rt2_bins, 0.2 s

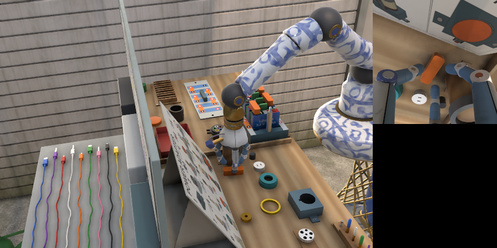R 577 148 36, 0 0 -100, -13 -99 0, 44, tips 0 -30 146, 26 15 146, -26 15 147. Base. Camera 858 1107 838, -12 -83 -54, -98 17 -5

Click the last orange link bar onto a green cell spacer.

0 128 128 124 128 128 128 176 128 128 128 128 128 128 128 128 128 128 128 128
